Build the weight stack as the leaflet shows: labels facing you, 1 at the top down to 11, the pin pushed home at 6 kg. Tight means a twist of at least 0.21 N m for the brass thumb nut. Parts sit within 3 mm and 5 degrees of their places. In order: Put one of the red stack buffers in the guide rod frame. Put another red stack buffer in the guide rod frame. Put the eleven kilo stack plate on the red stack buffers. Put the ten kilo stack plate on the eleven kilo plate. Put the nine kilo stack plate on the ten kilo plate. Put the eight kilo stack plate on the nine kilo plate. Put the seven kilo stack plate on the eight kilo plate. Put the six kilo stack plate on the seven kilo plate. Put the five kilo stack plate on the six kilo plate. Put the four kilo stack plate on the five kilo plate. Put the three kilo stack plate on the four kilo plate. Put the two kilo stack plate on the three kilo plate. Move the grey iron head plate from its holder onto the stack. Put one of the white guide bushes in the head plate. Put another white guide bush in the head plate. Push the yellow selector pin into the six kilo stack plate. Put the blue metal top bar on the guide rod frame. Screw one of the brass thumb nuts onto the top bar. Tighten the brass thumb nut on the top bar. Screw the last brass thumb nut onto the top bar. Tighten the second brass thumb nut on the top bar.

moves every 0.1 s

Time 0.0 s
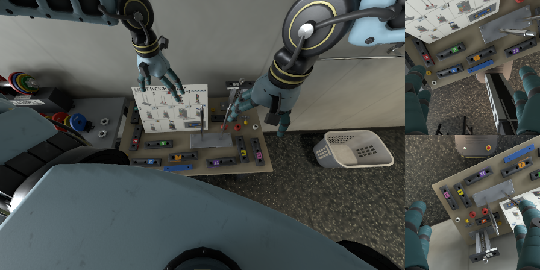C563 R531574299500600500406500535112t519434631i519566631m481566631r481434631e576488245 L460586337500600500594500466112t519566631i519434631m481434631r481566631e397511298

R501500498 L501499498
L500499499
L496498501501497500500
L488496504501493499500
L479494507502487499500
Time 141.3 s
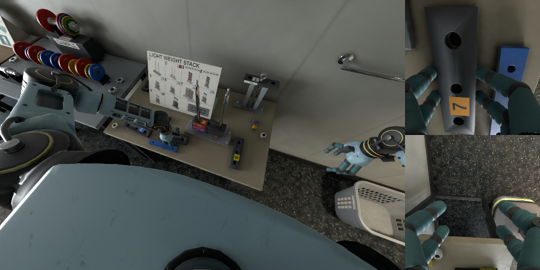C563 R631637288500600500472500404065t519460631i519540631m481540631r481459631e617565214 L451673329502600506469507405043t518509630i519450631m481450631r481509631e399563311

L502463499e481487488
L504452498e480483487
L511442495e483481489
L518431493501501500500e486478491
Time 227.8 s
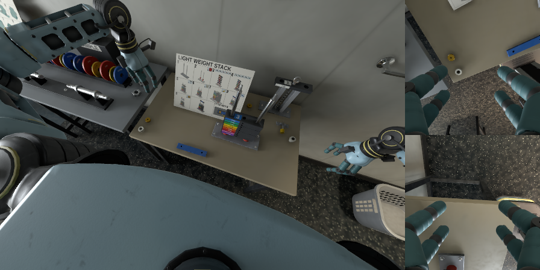C563 R631637288500600500472500404065t519460631i519540631m481540631r481459631e618564214 L437598358500600498570499429061t519539631i519461631m481461631r481539631e387543301

L492512499
hold
hold
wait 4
L501500499
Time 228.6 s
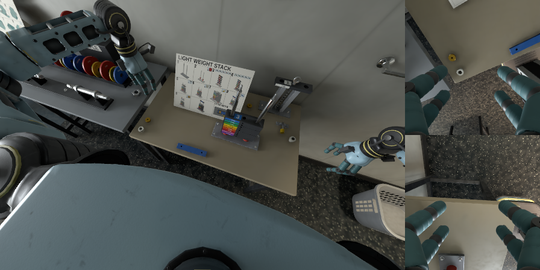C563 R631637288500600500472500404065t519460631i519540631m481540631r481459631e618564214 L435600358500600498569499428061t518539631i519461631m481461631r481539631e386544300

hold
hold
hold
hold
B501501497
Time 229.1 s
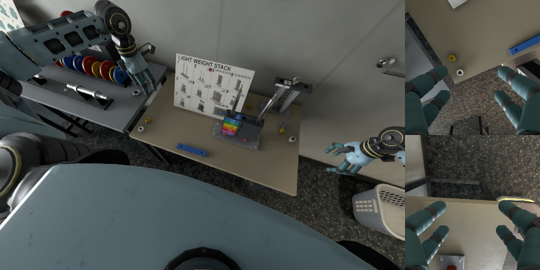C563 R631637288500600500472500404065t519460631i519540631m481540631r481459631e618564214 L436600358500600498569499428061t518539631i519461631m481461631r481539631e386544300

B503504490
B507509478
B512514466
B516518455
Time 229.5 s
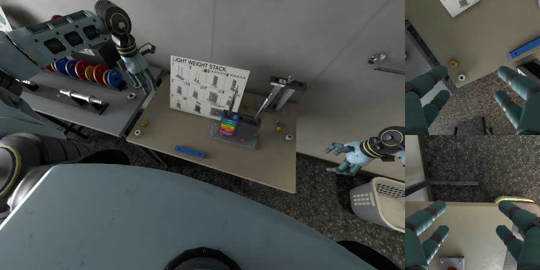C563 R631637288500600500472500404065t519460631i519540631m481540631r481459631e618564216 L436600358500600499569499428061t518539631i519461631m481461631r481539631e386544301

B519522446
B522525437
B525528430
B527530425
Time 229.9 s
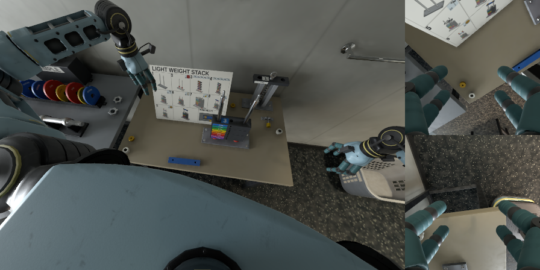C563 R631637288500600500472500404065t519460631i519540631m481540631r481459631e618564215 L436600358500600498569499428061t518539631i519461631m481461631r481539631e386544300

B528531421
B529531418
B529531418
B529531420
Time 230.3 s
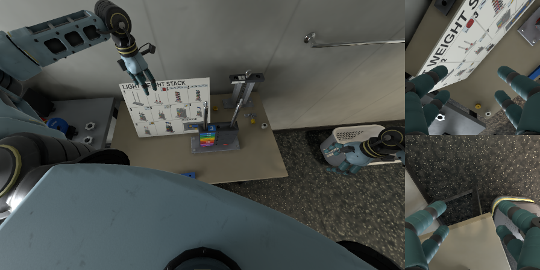C563 R632637288500600500472500404065t519460631i519540631m481540631r481459631e618564214 L436600358500600498569499428061t518539631i519461631m481461631r481539631e386544300

B527530424
B525528429
B523526436
B520523444
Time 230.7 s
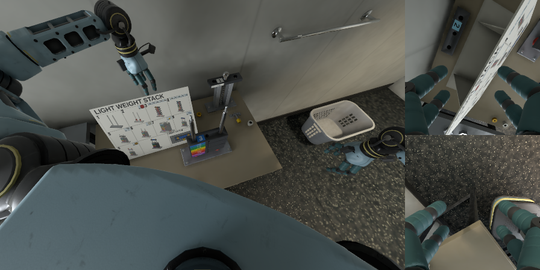C563 R631637288500600500472500404065t519460631i519540631m481540631r481459631e618564214 L436600357500600498569499428061t518539631i519461631m481461631r481539631e386544300

B516519453
B512514464
B509509475
B505505487
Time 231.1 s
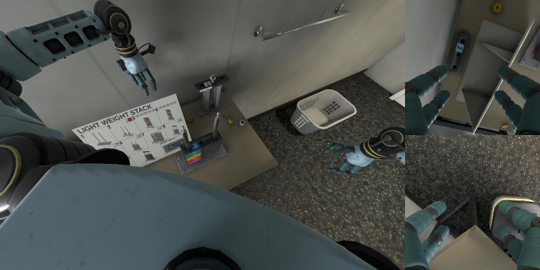C564 R631637287500600500472500404065t519460631i519540631m481540631r481459631e618564214 L436600357500600498569498428061t518539631i519461631m481461631r481539631e386544299

hold
hold
hold
hold
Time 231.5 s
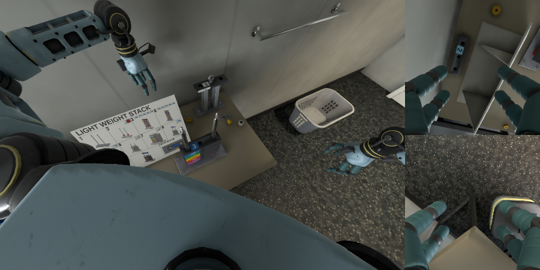C563 R631637288500600500472500404065t519460631i519540631m481540631r481459631e618564214 L436600357500600498569499428061t519539631i519461631m481461631r481539631e386544300

hold
L494509500500502500500
L488519499500504500500
L480534498500508500500
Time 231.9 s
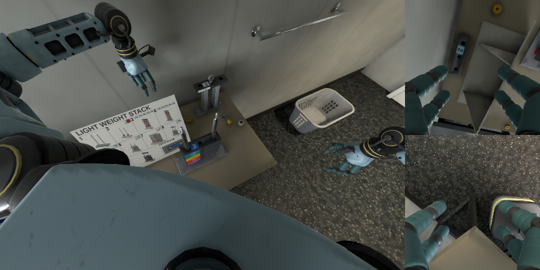C563 R631637288500600500472500404065t519460631i519540631m481540631r481459631e618564214 L434602358500600498568499426061t518539631i519461631m481461631r481539631e385544299

L475546497501510500500
L472556497501511500500
L473561497501512500500
L476562497501512500500
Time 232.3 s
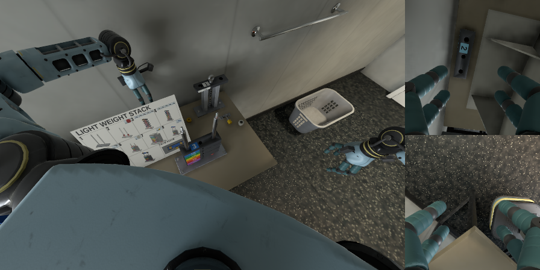C563 R631637288500600500472500404065t519460631i519540631m481540631r481459631e618564214 L426619357500600498559499419061t519539631i519461631m481461631r481539631e384547297

L479563496501511500500
L482564496501510500500
L485565497501510500500
L488565497501510500500e513512516
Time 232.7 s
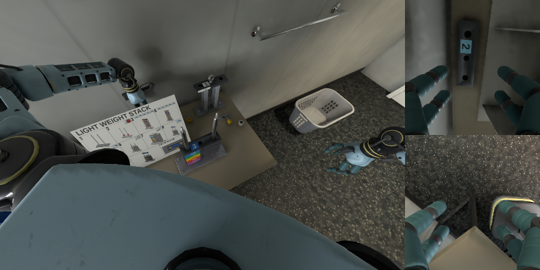C563 R631637288500600500472500404065t519460631i519540631m481540631r481459631e618564214 L420641356500600499548499412061t518539631i519461631m481461631r481539631e385551298

L491563497501509500500e516513518
L494554498501507499500e517513518
L496542498501505500500
L498526498501503500500
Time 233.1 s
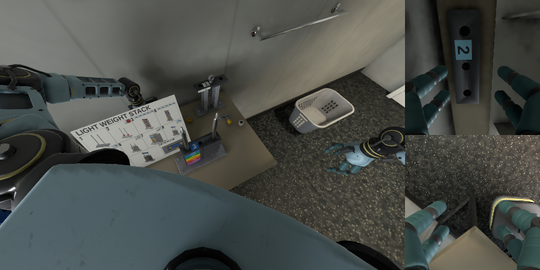C563 R631637288500600500472500404065t519460631i519540631m481540631r481459631e618564214 L417660356500600499540499408061t518539631i519461631m481461631r481539631e390555304

hold
hold
hold
hold
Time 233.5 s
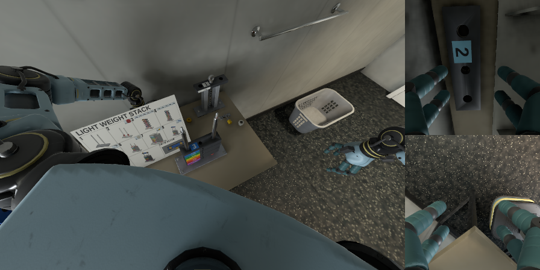C563 R631637288500600500472500404065t519460631i519540631m481540631r481459631e618564214 L417663356500600499539500408061t518539631i519461631m481461631r481539631e391557305

L499506500501499499500
L499513501501497499500
L500515503
L501514504501497500500
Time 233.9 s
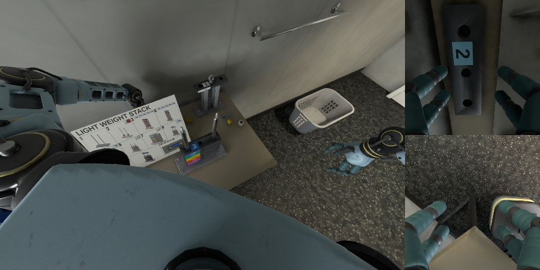C563 R631637288500600500472500404065t519460631i519540631m481540631r481459631e618564214 L417666356501600500541500409061t518539631i519461631m481461631r481539631e393558306

L501512505
L501512504
L501513502
L501513500
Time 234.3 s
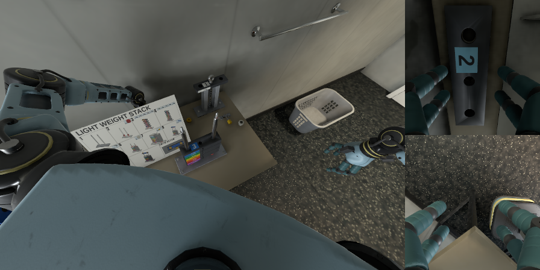C563 R631637288500600500472500404065t519460631i519540631m481540631r481459631e618564214 L417671358500600501542500409061t518539631i519461631m481461631r481539631e396561308

L500510499
hold
hold
hold
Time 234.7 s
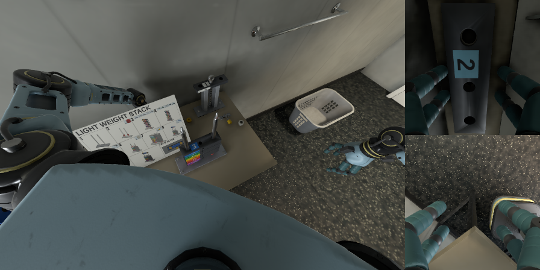C563 R631637288500600500472500404065t519460631i519540631m481540631r481459631e618564214 L417673358500600501542501409061t519539631i519461631m481461631r481539631e397562309

hold
Lt500488500i500512500m500512500r500488500
hold
Lt500489500i500511500m500512500r500489500
Lt500497499i500510498m500510498r500492498
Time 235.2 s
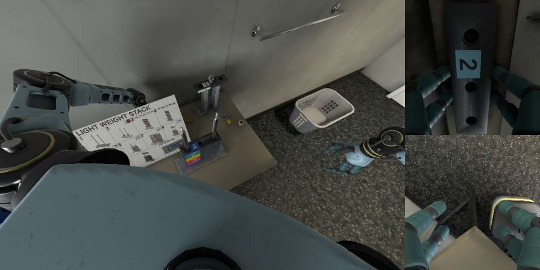C563 R631637288500600500472500404065t519460631i519540631m481540631r481459631e618564214 L417673358500600501542501409046t519530631i519467632m481467632r481530632e397562309

Lt500485495i500528491m500527491r500475491
Lt500474489i500544480m500543480r500459480
L500499499t500472488i500545478m500545478r500457478
hold
Lt500473490
hold
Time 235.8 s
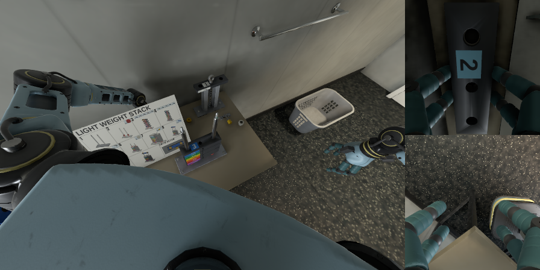C563 R631637288500600500472500404065t519460631i519540631m481540631r481459631e618564214 L417674358500600501542501409043t519529630i519469631m481470631r481529631e397562309

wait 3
L500498500
hold
hold
L500489499
L500482499
L499477496
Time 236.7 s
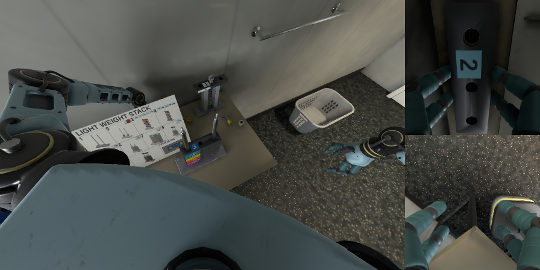C564 R631637287500600500472500404065t519460631i519540631m481540631r481459631e618564214 L417671357500600501542501409043t519528630i519469631m481470631r481529631e396561308

L498475493
L498467492
L499458496
L501446498500499500500
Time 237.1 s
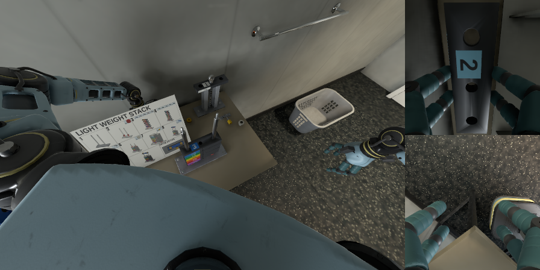C563 R631637287500600500472500404065t519460631i519540631m481540631r481459631e618564214 L417661356500600501542501409043t519528630i519469631m481470631r481529631e391557304

L502438498500498500500
L504430497500497500500
L505426497500496500500
L507425496500495500500
